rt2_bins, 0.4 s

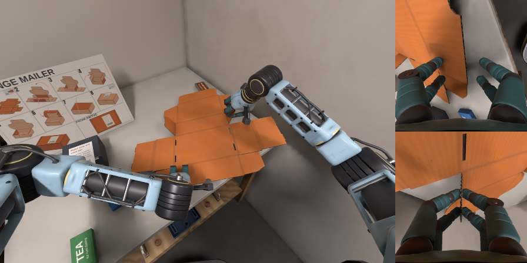R 622 -192 125, 46 17 -87, 3 98 21, 0, tips 18 -5 130, 19 7 130, -19 6 131, -19 -6 131. L 380 22 39, 53 -1 -85, -85 2 -53, 58, tips 18 37 131, 19 -37 131, -19 -37 131, -19 37 131. Base. Head -6 48. Camera 132 -8 569, 66 -7 -75, -10 -100 0

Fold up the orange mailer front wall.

0 128 128 128 128 128 128 255 128 128 129 128 128 128 128 128 127 128 128 128 147 126 126 128 128 128 123 128 128 128 128 128 128 128 128 128 128 128 128 128 128 128 128 128
